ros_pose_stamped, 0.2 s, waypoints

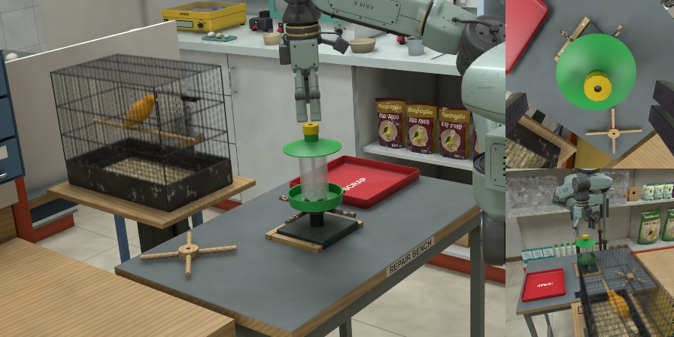R 735 -113 255, 0 0 -100, -68 73 0, 120. Base. Camera -333 1056 701, 69 -65 -33, -71 -70 -9
pose: {position: {x: 0.7351, y: -0.1132, z: 0.2552}, orientation: {x: -0.368, y: 0.930, z: 0.000, w: 0.000}}
gripper: {position: 0.1200}
base: {forward: 0.0000, left: 0.0000, turn_left: 0.000}

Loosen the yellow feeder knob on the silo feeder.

pose: {position: {x: 0.7329, y: -0.1116, z: 0.2574}, orientation: {x: -0.368, y: 0.930, z: -0.002, w: 0.002}}
base: {forward: -0.0021, left: 0.0017, turn_left: 0.000}
